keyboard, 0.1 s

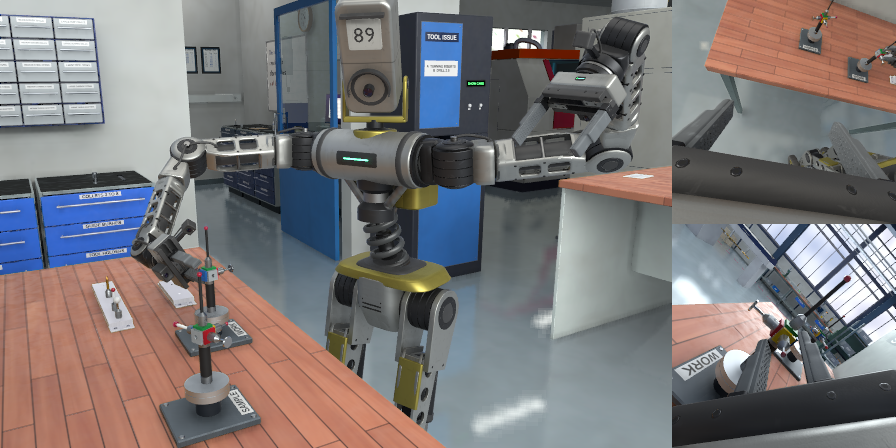R -274 351 1087, 71 0 -71, -36 -86 -36, 33. L 330 86 905, -62 74 -27, -46 -6 89, 110. Base. Camera 486, 0 23 97, 100 1 0

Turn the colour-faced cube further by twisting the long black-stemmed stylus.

R> a2 w3 k2 j2
